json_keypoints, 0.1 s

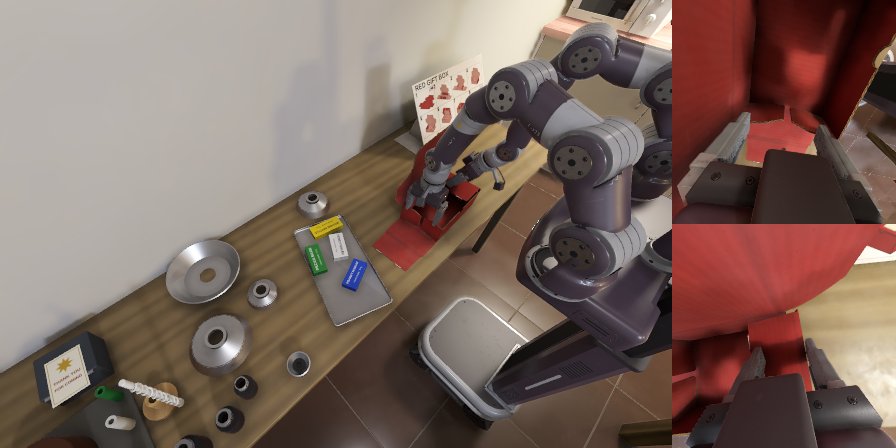R 443 -104 89, 51 4 -86, 7 -100 -1, 59. L 421 105 85, 0 1 -100, -100 -9 0, 92. Base. Camera 127 723 844, 46 -40 -79, -66 -75 -1
{"right": {"points": [382.6, -108.9, 192.4, 440.6, -64.5, 89.3, 446.0, -143.2, 88.7]}, "left": {"points": [421.7, 104.0, 205.1, 365.4, 99.5, 85.2, 477.3, 110.1, 85.0]}, "base": [0.0, 0.0, 0.000]}

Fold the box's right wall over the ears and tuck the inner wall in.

{"right": {"points": [384.1, -108.3, 188.6, 441.4, -64.1, 85.0, 447.0, -142.8, 84.6]}, "left": {"points": [423.5, 105.2, 194.9, 364.1, 100.6, 76.4, 476.8, 111.0, 73.5]}, "base": [-0.1, 0.0, 0.000]}
